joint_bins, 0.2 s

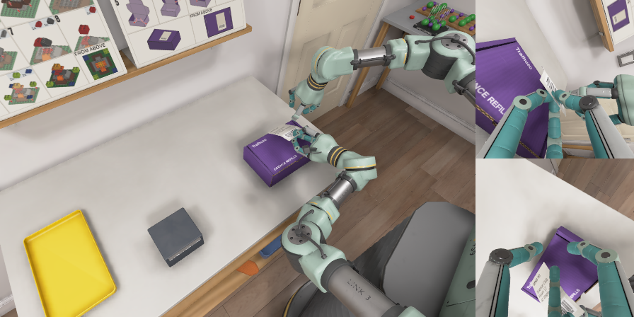R joints 99 38 -113 77 110 -78 -105, 642 -302 952, 25 -6 -97, -94 20 -26, 43, tips 0 -30 146, 26 15 146, -25 15 146. L joints 58 -10 -88 86 18 -100 -66, 576 -202 954, 93 -20 -31, 30 -7 95, 0, tips 0 7 146, 6 -4 146, -5 -4 147. Torso joints 386. Base. Camera 338 382 1624, 38 -45 -80, -75 -67 2

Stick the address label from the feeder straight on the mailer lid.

126 112 130 121 130 126 135 78 128 128 128 128 128 128 128 128 128 124 129 122 121 121 134 133 16 128 128 128 128 128 128 128 128 128 128 128 128 128
